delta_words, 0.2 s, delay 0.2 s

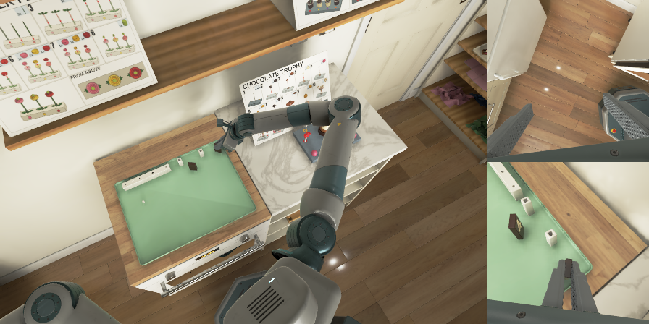R -130 1136 663, -51 85 16, 30 0 95, 11. L -661 992 -234, 0 100 0, 52 0 85, 128. Base. Camera 2063, -1 89 46, 100 2 0

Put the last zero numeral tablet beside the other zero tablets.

R right 3 up 20 away 1 close 3 L right 0 tipaway 0 B500500500
